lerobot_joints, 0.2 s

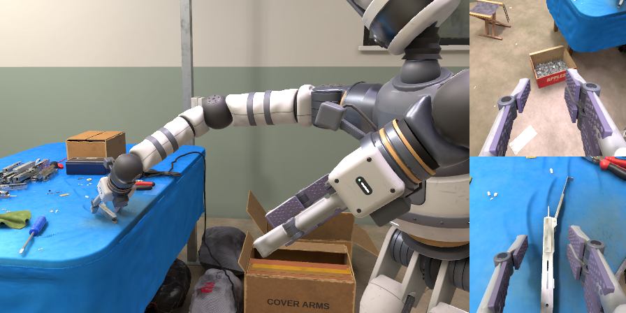R joints 106 62 64 64 48 73 112, 434 -675 29, -1 -77 -63, -100 1 0, 53. L joints 163 32 23 103 17 -26 98, 511 101 230, 36 -68 -64, -88 -47 0, 47. Torso joints 389. Camera 818 420 415, -59 -78 -22, -79 61 0
{"right_j1.pos": 106.2, "right_j2.pos": 62.1, "right_j3.pos": 64.0, "right_j4.pos": 63.9, "right_j5.pos": 48.1, "right_j6.pos": 73.1, "right_j7.pos": 111.9, "right_grip.pos": 45, "left_j1.pos": 163.2, "left_j2.pos": 31.7, "left_j3.pos": 23.2, "left_j4.pos": 102.7, "left_j5.pos": 16.6, "left_j6.pos": -25.6, "left_j7.pos": 97.8, "left_grip.pos": 39, "t1.pos": 389.0}

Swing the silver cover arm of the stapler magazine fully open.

{"right_j1.pos": 106.2, "right_j2.pos": 62.1, "right_j3.pos": 64.0, "right_j4.pos": 63.9, "right_j5.pos": 48.1, "right_j6.pos": 73.1, "right_j7.pos": 111.9, "right_grip.pos": 50, "left_j1.pos": 163.2, "left_j2.pos": 31.7, "left_j3.pos": 23.2, "left_j4.pos": 102.6, "left_j5.pos": 16.6, "left_j6.pos": -25.6, "left_j7.pos": 97.8, "left_grip.pos": 49, "t1.pos": 389.0}
